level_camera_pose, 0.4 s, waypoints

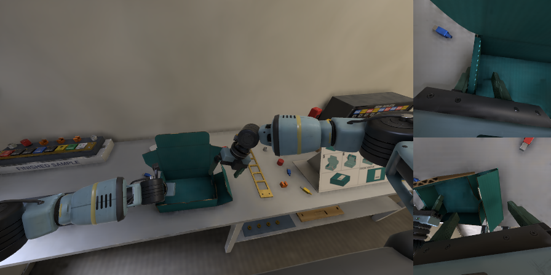R 73 487 353, -35 94 -5, 93 35 11, 110. L -188 583 341, -8 84 54, 100 7 4, 44. Base. Camera 1389, 0 64 77, 100 0 0
R518622338465594495593535511110 L453646335492584554600507504044 B500500500

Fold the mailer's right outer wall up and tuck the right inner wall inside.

R515639338462593494592538511110 L453646335492583554600507504044
